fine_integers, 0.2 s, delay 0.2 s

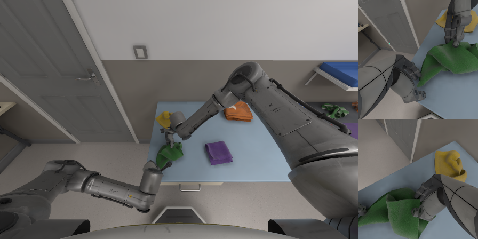R 530 59 815, -45 -2 -89, 82 39 -42, 27, tips 15 29 134, 25 73 135, 6 73 135, -11 73 131. L 372 119 785, 7 -27 -96, -69 -71 15, 42, tips 14 -22 134, 25 -80 136, 7 -79 135, -11 -80 131. Base. Head 0 48. Camera 134 1 1499, 67 0 -75, 0 -100 0
52973,5881,81467,-15123,-22828,3847,2748,1502,2896,13399,2462,7253,13543,646,7275,13536,-1145,7333,13129,37225,11941,78472,26985,-10576,2476,4165,1381,-2174,13438,2464,-7987,13559,650,-7932,13526,-1146,-8011,13145,0,0,0,-12,8371

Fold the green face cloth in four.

52968,5830,81436,-15118,-22826,3849,1852,1602,3296,13399,2462,6753,13543,646,6775,13536,-1145,6833,13129,37256,11912,78479,26978,-10577,2475,2938,1481,-2875,13438,2464,-7387,13559,650,-7432,13526,-1145,-7511,13145,4,-16,-1,-5,8368
